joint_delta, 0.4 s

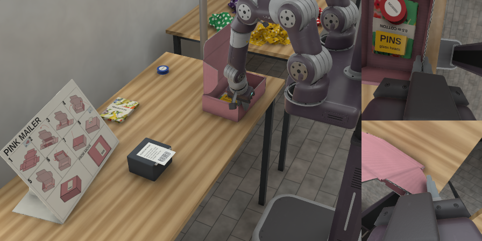R joints 17 23 43 81 35 38 -81, 468 -233 159, 12 34 -93, 59 -78 -21, 27. L joints -17 22 64 85 86 24 -162, 333 9 49, -3 -41 -91, -100 8 0, 7. Torso joints 773. Base. Camera -195 1378 1076, 42 -68 -60, -87 -49 -5

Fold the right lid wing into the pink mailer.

R486386570639777350558508 L499466561450447502561493 B500500500
